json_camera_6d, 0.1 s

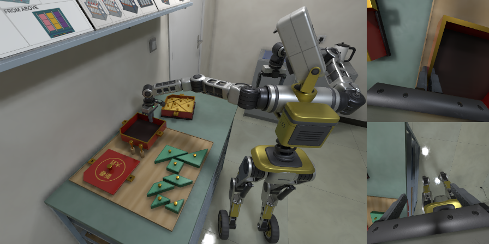R 478 -196 1085, -2 78 62, 100 5 -4, 110. L -203 -15 1229, -1 77 63, -41 57 -71, 6. Base. Camera 1664, 2 -78 -62
{"right": {"position": [0.478, -0.196, 1.085], "rotation": [0.062, -0.619, 0.783, 0.998, 0.052, -0.039], "gripper": 0.110}, "left": {"position": [-0.203, -0.015, 1.229], "rotation": [0.911, 0.266, -0.314, -0.412, 0.574, -0.708], "gripper": 0.006}, "base": [0.000, 0.000, 0.000]}

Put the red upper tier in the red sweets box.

{"right": {"position": [0.479, -0.196, 1.085], "rotation": [0.063, -0.619, 0.783, 0.998, 0.053, -0.038], "gripper": 0.110}, "left": {"position": [-0.191, -0.046, 1.215], "rotation": [0.886, 0.299, -0.355, -0.464, 0.544, -0.699], "gripper": 0.000}, "base": [0.000, 0.000, 0.000]}
